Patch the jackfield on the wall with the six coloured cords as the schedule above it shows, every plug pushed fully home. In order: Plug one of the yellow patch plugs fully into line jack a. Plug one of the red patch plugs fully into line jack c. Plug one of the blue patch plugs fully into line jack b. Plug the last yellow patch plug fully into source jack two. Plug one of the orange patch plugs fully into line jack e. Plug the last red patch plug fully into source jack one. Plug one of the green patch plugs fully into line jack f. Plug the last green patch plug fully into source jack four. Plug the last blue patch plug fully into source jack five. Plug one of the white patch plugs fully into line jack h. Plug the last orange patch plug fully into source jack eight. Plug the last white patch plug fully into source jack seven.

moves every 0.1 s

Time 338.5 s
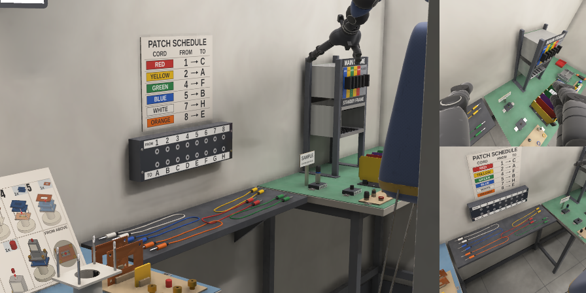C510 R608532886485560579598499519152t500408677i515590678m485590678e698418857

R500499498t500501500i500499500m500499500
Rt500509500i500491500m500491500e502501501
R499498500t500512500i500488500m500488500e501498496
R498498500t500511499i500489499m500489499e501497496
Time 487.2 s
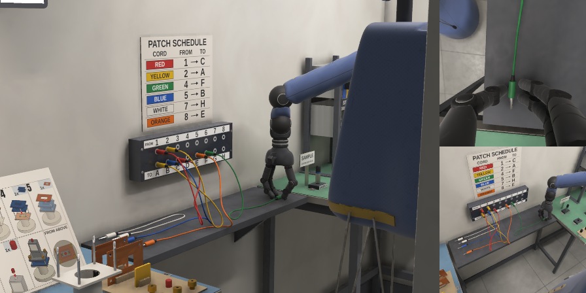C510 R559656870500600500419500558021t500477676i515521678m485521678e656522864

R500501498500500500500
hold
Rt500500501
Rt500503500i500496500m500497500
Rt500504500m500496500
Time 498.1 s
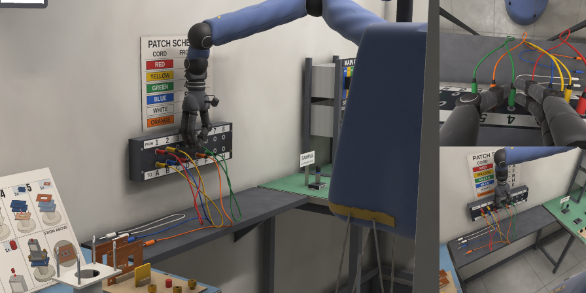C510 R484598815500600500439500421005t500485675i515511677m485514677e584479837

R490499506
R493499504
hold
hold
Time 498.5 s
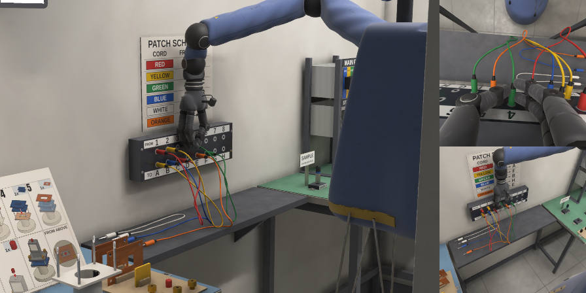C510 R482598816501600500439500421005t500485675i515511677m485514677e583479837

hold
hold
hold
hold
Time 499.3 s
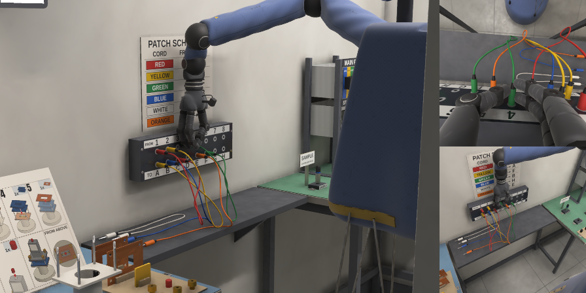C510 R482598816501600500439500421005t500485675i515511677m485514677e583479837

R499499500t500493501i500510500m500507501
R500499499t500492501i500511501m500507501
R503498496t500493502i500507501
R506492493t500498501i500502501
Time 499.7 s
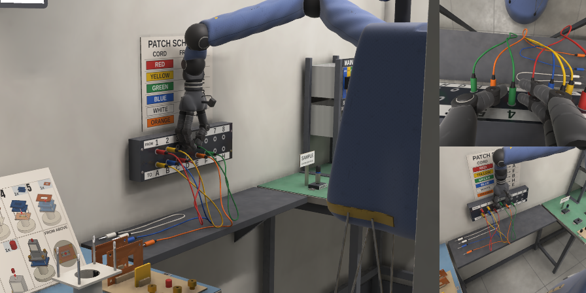C510 R482598816500600500439500421022t500477676i515521678m485521678e584479837

R509485489m500499500e507492500
R510478478501496503500i500499500m500499500e510486498
R507474467503491505500
R497480459505487507500
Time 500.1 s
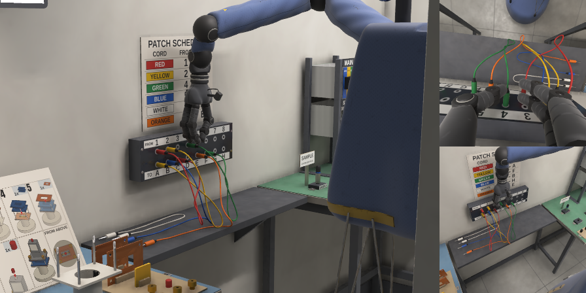C510 R486590808496600502444499417022t500477677i515521678m485521678e589473836

R485490455505485508500
R477498453505483508500e481495486
R476500454505483507500e478494484
R476499454505482506500e476496483
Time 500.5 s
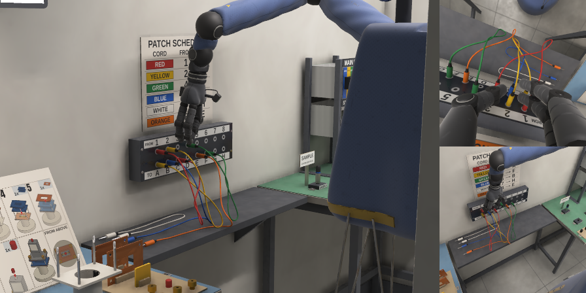C510 R477588789484598508465502406021t500477677i515521678m485521678e582469830

R477499455505481505500e475498483
R477503457504481504500e473501482
R475507457503481503500e471503480
R475512459503481501500e469506478
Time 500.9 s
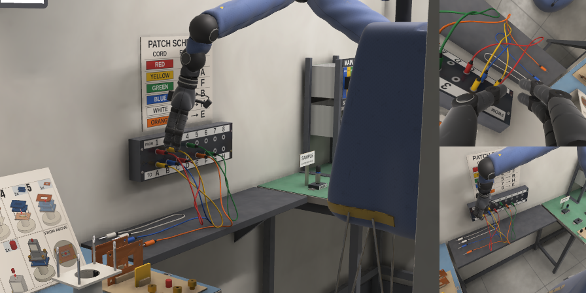C510 R466590771476597509492507401021t500477677i515521678m485521678e569467821

R475515460503481500500e467509477
R475519462503481500500e467512477
R475523464503480500500e467514477
R476528468504480499500
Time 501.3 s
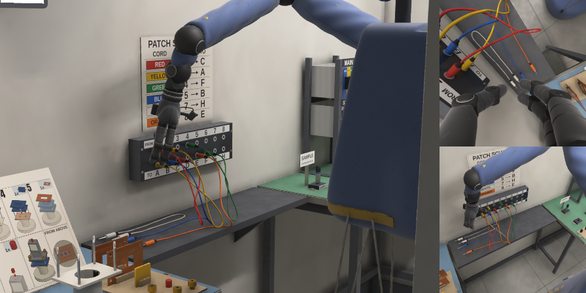C510 R455599755475597506521512403021t500477677i515521678m485521678e555471809

R477531471504481499500
R478536473504481498500
R479538476504481497500e467524473
R480540480505482497500e468522469
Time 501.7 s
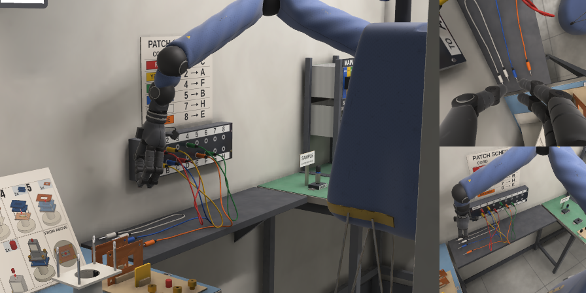C510 R445614744478597505549516414021t500477677i515521678m485521678e540479797

R482540483506482497500
R485538486507482496500
R488533491507484496500
R492524495507487497500
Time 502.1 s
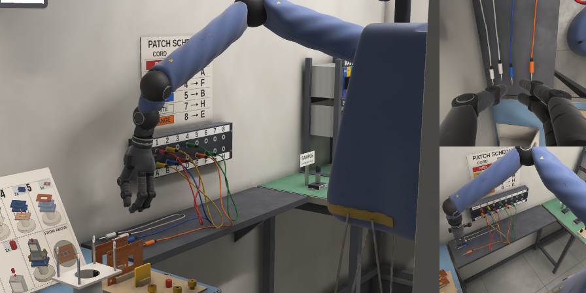C510 R438631739482598509570519431021t500477677i515521678m485521678e528488784

R496515498505490498500e488514486
R500506500503495499500e494511496
R501501500
hold
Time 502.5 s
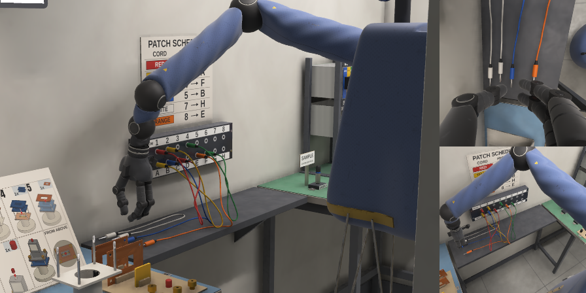C510 R437635739484598513576521439021t500477677i515521678m485521678e526491780

R501498499500500500500
hold
hold
R500499499
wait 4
R501499499
hold
hold
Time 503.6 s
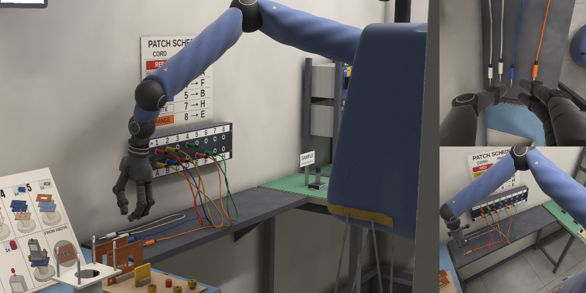C510 R437635739484598513576520439021t500477677i515521678m485521678e526491780

R499511504498500497500e497518507
R497523509496500495500e495539516
R496531512495500493500e494545515
R496532512495500493500e493537505
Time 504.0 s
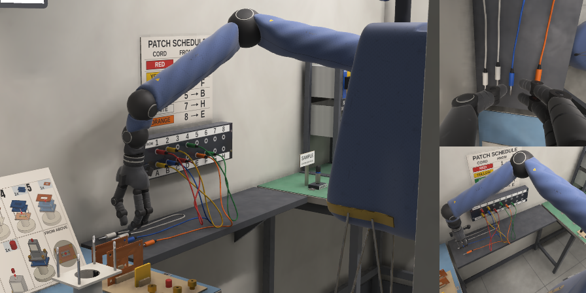C510 R436645743492599507578510438021t500477677i515521678m485521678e524503785

R497527507495500493500
R499522504495500494500
R500515502497500496500
R500511501e498522503
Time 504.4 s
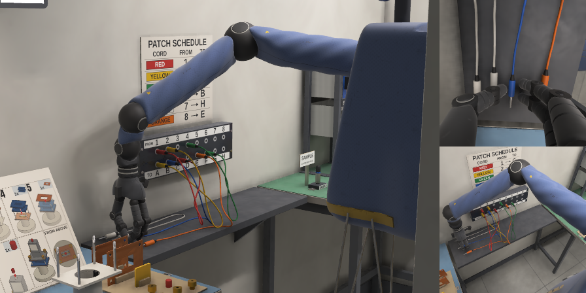C510 R435655745500600501578500438021t500477677i515521678m485521678e522513784

R500507500499500500500e499521505
R501506500e500517505
R501504500500500500500e499511501
hold
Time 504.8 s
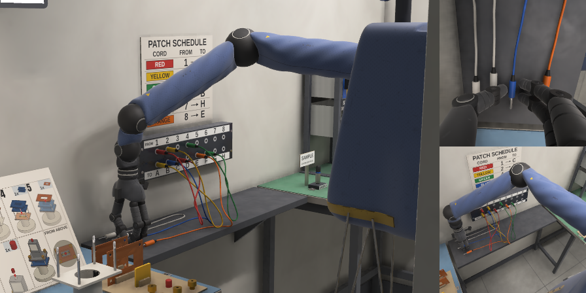C510 R435656745500600500578500438021t500478676i515521678m485521678e522517787

Rt500499500
hold
Rt500504500i500496500m500496500
Ri500495500m500495500
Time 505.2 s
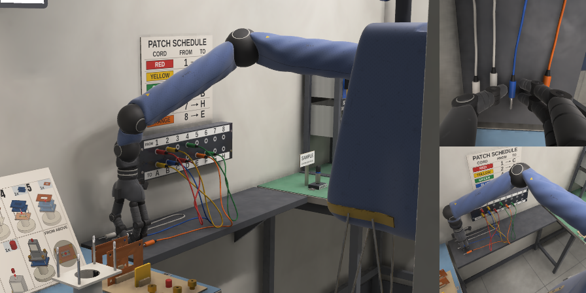C510 R435656745500600500578500438019t500479676i515521678m485520678e522518786

hold
Rt500505500i500495500m500495500
Ri500495500m500495500
Rt500505500i500495500m500495500
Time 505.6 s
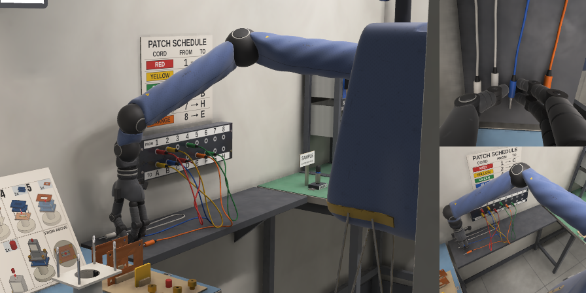C510 R435656745499600500578501438011t500481677i515515678m485514678e522518787

Rt500506500i500495500m500495500
Rt500501500i500495500m500495500
Rt500507497i500496498m500496498
Rt500519491i500487494m500487494
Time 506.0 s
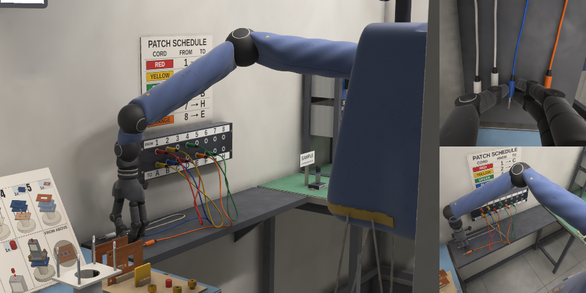C510 R435656745499600501578501438008t500481677i515512678m485510678e522517787

Rt500531485i500480490m500480490
Rt500533483i500478489m500478489
Rt500531483i500478489m500478488
Rt500530484m500477488
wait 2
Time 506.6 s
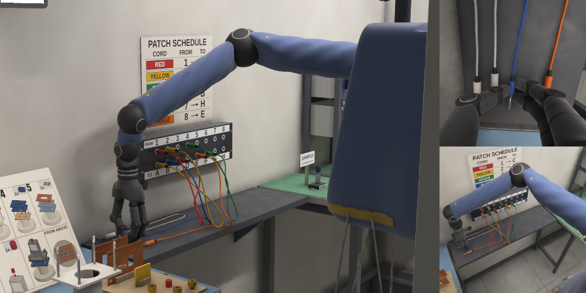C510 R435656745499600500578501438005t500484676i515512677m485510677e522518787

R503496498
R503486498500500500500
R502469499501503504500
R503455500501507508500
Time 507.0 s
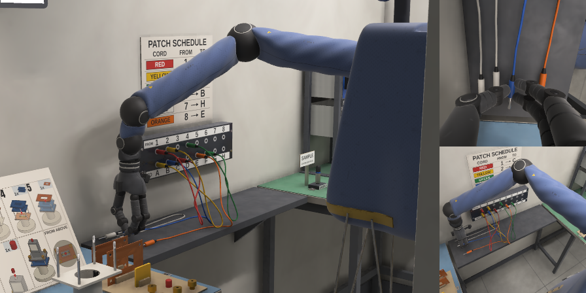C510 R435648745495600501576504435005t500484676i515512677m485510677e524514789

R507449501500510511500
R511451503500511513500e528469533
R516454506500512514500
R520455508500513514500
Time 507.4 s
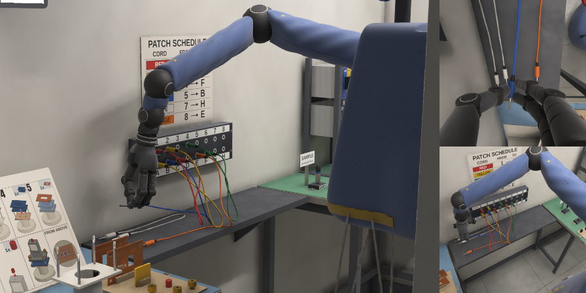C510 R440627747476597504562518424005t500484676i515512677m485510677e536500803

R522456509499514514500
R523458510499514513500e533479530
R524459512498515512500e532479526
R524461514497516510500e531481523
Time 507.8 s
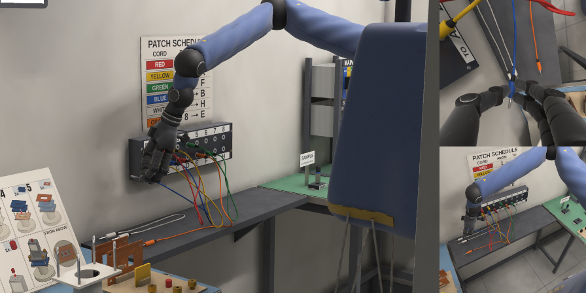C510 R450609753459591509539526412005t500484676i515512677m485510677e550489816

R526463518496517508500e532483523
R526467521496517506500e531485521
R528469524495518504500e532487521
R528473527494518501500e532489520
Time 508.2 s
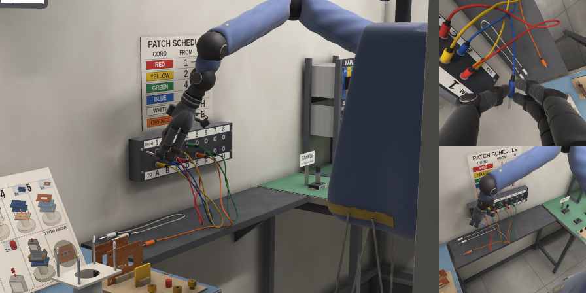C510 R462595763454588514513522403005t500484676i515512677m485510677e564482825

R529477530494518500500e533491520
R529481533494518500500e534493520
R529486535494519499500e534496521
R528489535493518497500e533500520
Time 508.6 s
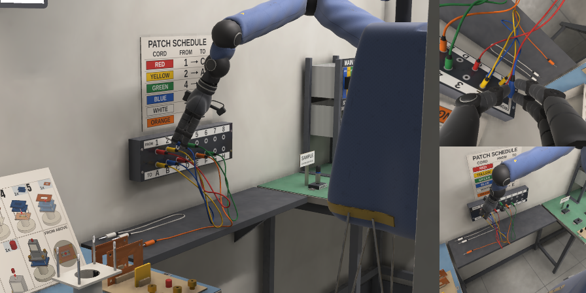C510 R474588778458589517486512402005t500484676i515512677m485510677e580478834

R527493537493517494500e532502519
R526496538492516492500e529504517
R526497539492515490500e528505517
R527498539492514489500e526503514
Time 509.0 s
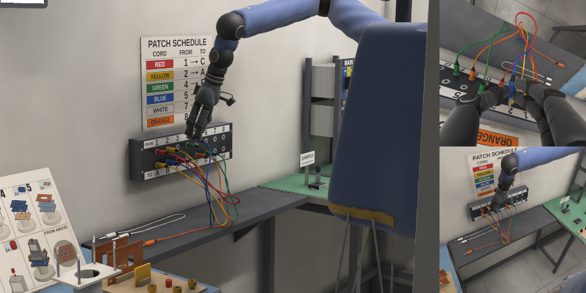C510 R486587795472595514464503407005t500484676i515512677m485510677e593478842

R527499539492514489500e524490505
R526499539492514488500e521490503
R521501539492513488500e512501505
R515508540492513488500e503502502
